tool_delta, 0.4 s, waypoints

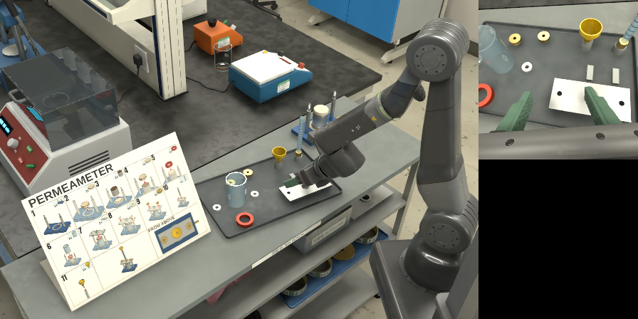R 181 1038 1138, -44 75 50, 75 -1 67, 70. Base. Camera 1140, 1 65 76, 100 -1 0

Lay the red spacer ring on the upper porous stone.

R488345528492504510500 B500500500
